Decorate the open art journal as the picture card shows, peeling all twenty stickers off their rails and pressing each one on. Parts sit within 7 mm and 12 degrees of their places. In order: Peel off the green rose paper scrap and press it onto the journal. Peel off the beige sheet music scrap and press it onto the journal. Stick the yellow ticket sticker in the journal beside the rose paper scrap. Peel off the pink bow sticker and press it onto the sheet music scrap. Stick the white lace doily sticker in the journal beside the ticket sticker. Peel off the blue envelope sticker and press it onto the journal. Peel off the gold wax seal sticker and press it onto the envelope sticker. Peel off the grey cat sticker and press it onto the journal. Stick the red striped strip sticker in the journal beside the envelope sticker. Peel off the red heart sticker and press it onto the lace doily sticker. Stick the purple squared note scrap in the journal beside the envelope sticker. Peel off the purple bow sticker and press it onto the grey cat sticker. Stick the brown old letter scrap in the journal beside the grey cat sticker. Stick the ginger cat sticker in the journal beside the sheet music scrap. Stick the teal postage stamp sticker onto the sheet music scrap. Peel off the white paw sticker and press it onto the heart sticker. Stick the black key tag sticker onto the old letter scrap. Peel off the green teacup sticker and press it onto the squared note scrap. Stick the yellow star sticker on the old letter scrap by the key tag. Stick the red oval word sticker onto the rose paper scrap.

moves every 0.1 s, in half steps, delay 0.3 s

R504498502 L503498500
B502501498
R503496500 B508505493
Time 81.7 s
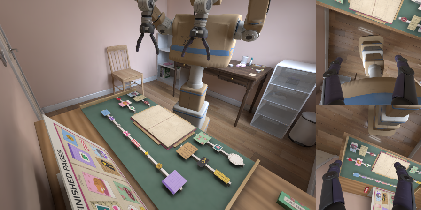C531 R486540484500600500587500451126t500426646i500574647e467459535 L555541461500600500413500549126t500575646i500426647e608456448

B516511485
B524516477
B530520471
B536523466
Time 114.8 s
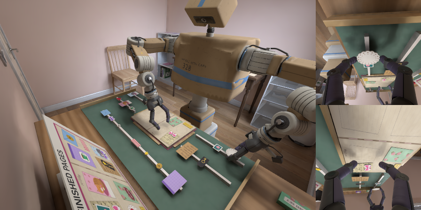C531 R507610398536590476569492572053t500465646i500534647e471531465 L580612354472590532425500433054t500536646i500464646e651535348

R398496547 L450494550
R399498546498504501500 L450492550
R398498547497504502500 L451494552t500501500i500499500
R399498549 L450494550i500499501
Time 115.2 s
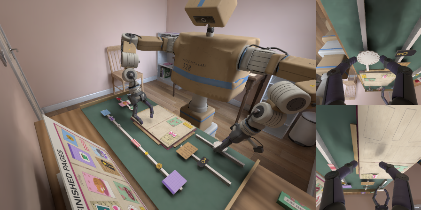C531 R483609408534591474570494571053t500465646i500534647e460527480 L569611365472591532425500433051t500534646i500466646e641532344

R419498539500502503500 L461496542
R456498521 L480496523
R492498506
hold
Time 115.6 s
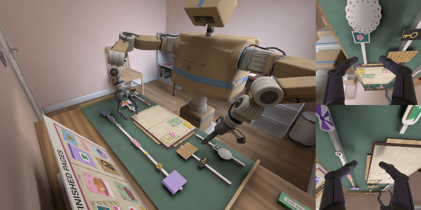C531 R463610417532590472572496569053t500465646i500534647e456527488 L559611374472591532425500433052t500535646i500466647e629531341

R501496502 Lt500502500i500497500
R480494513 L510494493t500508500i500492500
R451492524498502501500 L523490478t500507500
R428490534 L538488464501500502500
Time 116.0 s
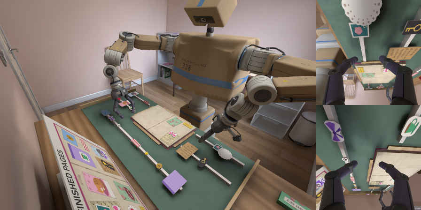C531 R462610417532591472572496569053t500465646i500534647e456527488 L558611375472590532425500433052t500535646i500466647e629531341

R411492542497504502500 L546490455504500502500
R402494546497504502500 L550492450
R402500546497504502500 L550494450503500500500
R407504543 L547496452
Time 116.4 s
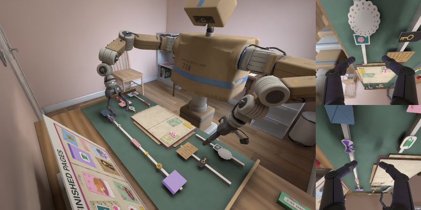C531 R450608422531591471573497569053t500465646i500534647e456526489 L564609369471590533425500433066t500542646i500459647e635532342

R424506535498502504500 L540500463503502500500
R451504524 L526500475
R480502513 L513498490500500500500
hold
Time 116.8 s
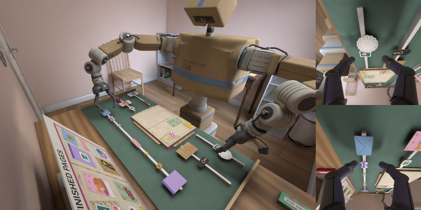C531 R430609430530590469574499567053t500465646i500534647e456528487 L574609359470589535425501433067t500542646i500458647e646533346

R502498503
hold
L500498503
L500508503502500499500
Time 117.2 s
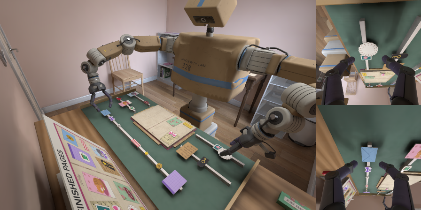C531 R425610432528591468575500567053t500465646i500534647e457531485 L576609357470589535425501434067t500542646i500458647e648533347

L498522504503500498500
L498530504503500498500
L500528503
L501520502
L501512502500500500500
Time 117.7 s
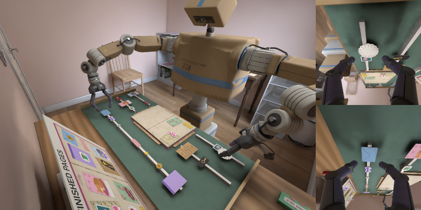C531 R425610432528591468575500566053t500465646i500534647e457531485 L576611357471588536425502434067t500542646i500458647e647534346

L501506502
L500502503
L500498503
hold
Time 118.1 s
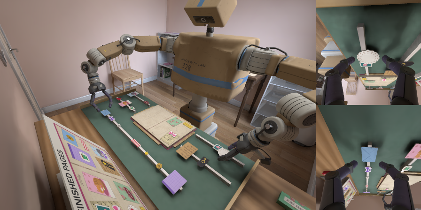C531 R425610432528591468575500566053t500465646i500534647e457531485 L576617357471588537425504434067t500542646i500458647e645535346

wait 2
Lt500495500i500505500
hold
Lt500495500i500505500
Lt500499500i500501500
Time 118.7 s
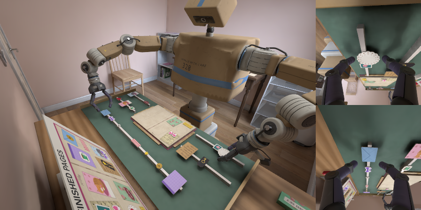C531 R425610432528591468575500566053t500465646i500534647e457531485 L576617357471588537425504434067t500542646i500458647e645535345

Lt500497500i500504499
Lt500499500i500501500
Lt500497500i500504500
Li500504500
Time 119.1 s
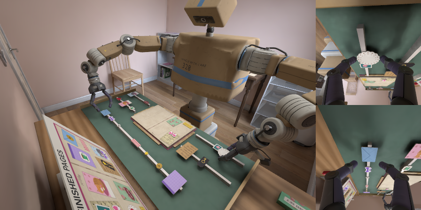C531 R425610432528591468575500566053t500465646i500534647e457531485 L576617357471588537425504434057t500537646i500463647e645535345

hold
Lt500497500i500504500
hold
Li500504499
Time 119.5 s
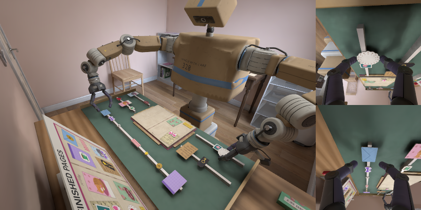C531 R425610432528591468575500566053t500465646i500534647e457531485 L576617357471588537425504434055t500536646i500464647e645535345

hold
L500496503
L500492503
L500486503
L502476503
